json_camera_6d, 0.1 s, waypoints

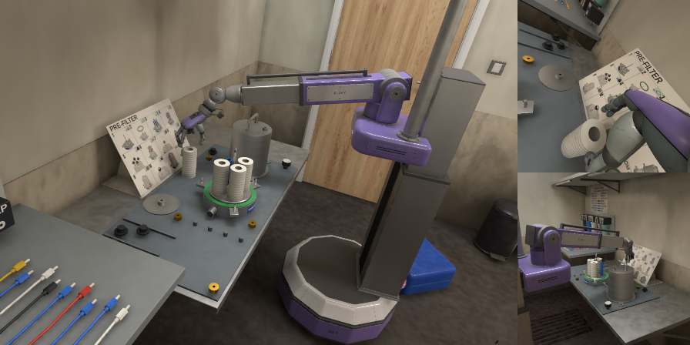R -286 -124 1546, -13 86 48, -89 11 -44, 74, tips 15 3 122, 24 92 122, 7 92 123, -9 32 78, -18 32 70. Base. Camera 1555, 14 -86 -49
{"arm": {"position": [-0.286, -0.124, 1.546], "rotation": [0.431, 0.490, -0.758, -0.893, 0.109, -0.437], "gripper": 0.074, "thumb": [0.015, 0.003, 0.122], "index": [0.024, 0.092, 0.122], "middle": [0.007, 0.092, 0.123], "ring": [-0.009, 0.032, 0.078], "little": [-0.018, 0.032, 0.070]}, "base": [0.000, 0.000, 0.000]}

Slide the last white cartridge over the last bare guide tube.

{"arm": {"position": [-0.289, -0.118, 1.551], "rotation": [0.423, 0.497, -0.758, -0.896, 0.103, -0.432], "gripper": 0.074, "thumb": [0.015, 0.003, 0.122], "index": [0.024, 0.091, 0.122], "middle": [0.006, 0.092, 0.122], "ring": [-0.008, 0.031, 0.077], "little": [-0.018, 0.032, 0.071]}, "base": [0.000, 0.000, 0.000]}
